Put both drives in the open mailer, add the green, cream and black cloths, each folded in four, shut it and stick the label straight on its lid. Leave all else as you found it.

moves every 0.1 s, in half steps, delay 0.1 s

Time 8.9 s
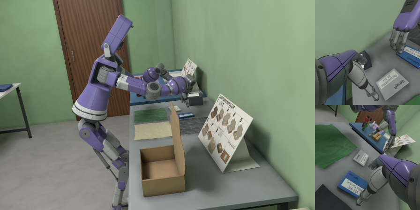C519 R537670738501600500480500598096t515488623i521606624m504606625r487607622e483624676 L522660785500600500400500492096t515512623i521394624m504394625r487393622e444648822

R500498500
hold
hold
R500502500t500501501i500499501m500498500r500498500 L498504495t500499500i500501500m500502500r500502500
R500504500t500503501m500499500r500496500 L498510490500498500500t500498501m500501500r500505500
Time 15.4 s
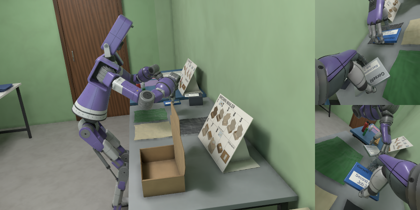C519 R512662731501600500490500599072t515505625i521592626m504592625r488592621e473631653 L505662779500600500416500554072t514496625i521409626m504409625r488409621e432643835

R460496490 L476496506500518500500
R468498492500502500500 L480498505500514500500
R478498495 L486498504500510500500
R488500497 L492500501
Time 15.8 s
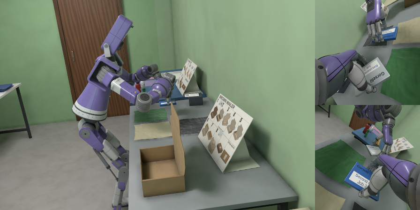C519 R504661729501600501492499600072t515505625i521592626m504592625r488592621e468632647 L500661780500600500423500564072t515496625i521409626m504409625r488409621e429641839

hold
Rt501532496
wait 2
B498498500
B496493500
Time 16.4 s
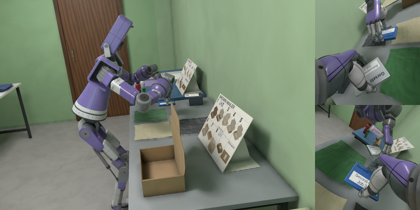C519 R504662729500600501491499600072t515505625i521592626m504592625r488592621e468632647 L500661780500600500424500565072t515496625i521409626m504409625r488409621e428641840

B493488500
B491483500
B489479500
B487475500
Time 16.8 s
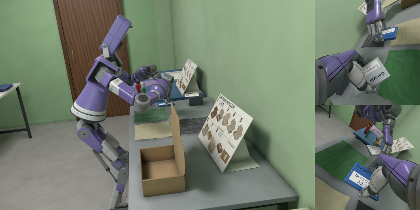C519 R501662724500600501491500600072t515505625i521592626m504592625r488592621e465632640 L497661775500600500424500565072t515496625i521409626m504409625r488409621e425641833

B484471500
B482467500
R497498499 B481464500
B481463500
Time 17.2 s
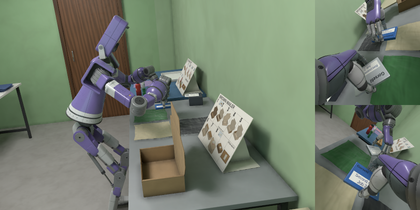C519 R497662713500600500491500600072t515505625i521592626m504592625r488592621e461632630 L492662764500600500424500565072t515496625i521409626m504409625r488409621e421641823

B480462500
B479461500
L499498498 B479461500
B479461500
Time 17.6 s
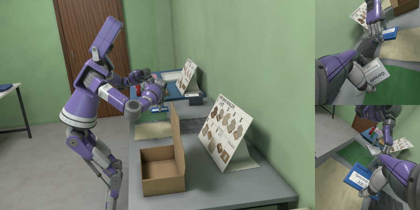C519 R489662697500600501491499600072t515505625i521592626m504592625r488592621e454632614 L485661748500600500424500565072t515496625i521409626m504409625r488409621e414641807

B480462500
B480463500
B482466500
B483469500
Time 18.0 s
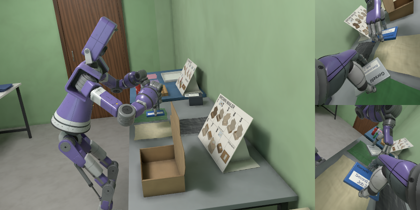C519 R482662680500600501491499600072t515505625i521592626m504592625r488592621e447632598 L478661731500600500424500565072t515496625i521409626m504409625r488409621e407641791

B485473500
B487476500
B490481500
B493486500
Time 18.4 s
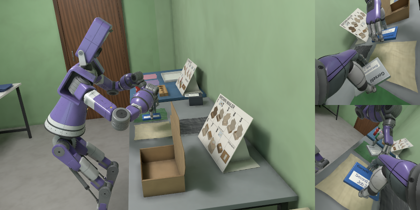C519 R476661667501600501491499600072t515505625i521592626m504592625r488592621e440632584 L472661718500600500424500565072t515496625i521409626m504409625r488409621e401641776

B495491500
B497495500
B499497500
B500497500
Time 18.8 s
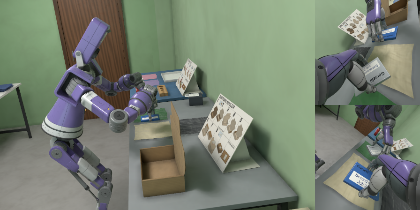C519 R475662663500600501491499600072t515505625i521592626m504592625r488592621e439632581 L471661714500600500424500565072t515496625i521409626m504409625r488409621e399641774

B500495500
B500492500
B500488500
Rt502532496i499482500 B500486500
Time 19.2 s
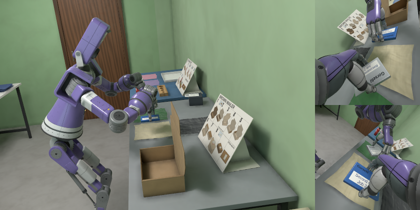C519 R475662662500600501491500600072t515505625i521592626m504592625r488592621e439632579 L471661713500600500424500565072t515496625i521409626m504409625r488409621e399641772

B500483500
B500481500
B500478499
B500476499
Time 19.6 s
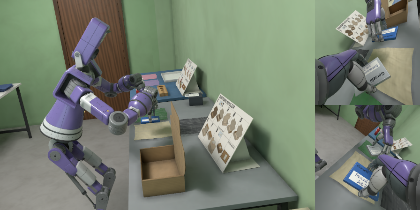C519 R475662655500600501491500600072t517505625i521592626m504592625r488592621e440632573 L471661706500600500424500565072t515496625i521409626m504409625r488409621e400641765

B500474500
B500472500
B500470500
Rt499532496 B500467499
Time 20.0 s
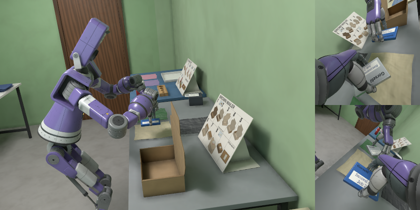C519 R476662645501600501492499600072t517505625i521592626m504592625r488591621e441632562 L472661695500600500424500565072t515496625i521409626m504409625r488409621e401641755

B500466500
B500464500
B500464500
Lt502468497 B500462499
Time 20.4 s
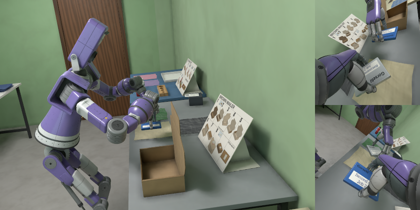C519 R477662630500600501492499600072t516505625i521592626m504592625r488592621e442632548 L473661681500600500424500565072t515496625i521409626m504409625r488409621e402641741

B500460499
B500459499
B500458500
B500458500
